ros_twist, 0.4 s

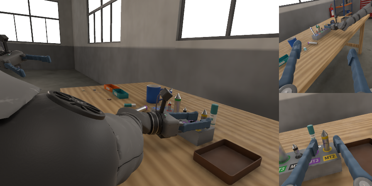R 778 -210 75, 98 -18 -7, -18 -98 -1, 42. L 352 332 203, 62 -77 -13, -75 -55 -37, 124. Camera 325 -519 286, 54 80 -25, 83 -55 5

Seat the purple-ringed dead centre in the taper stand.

right_twist: {linear: {x: -0.072, y: 0.171, z: 0.034}, angular: {x: -0.03, y: 0.46, z: 0.18}}
right_gripper: {position: 0.042}
left_twist: {linear: {x: 0.000, y: 0.000, z: 0.000}, angular: {x: 0.00, y: 0.00, z: 0.00}}
left_gripper: {position: 0.124}
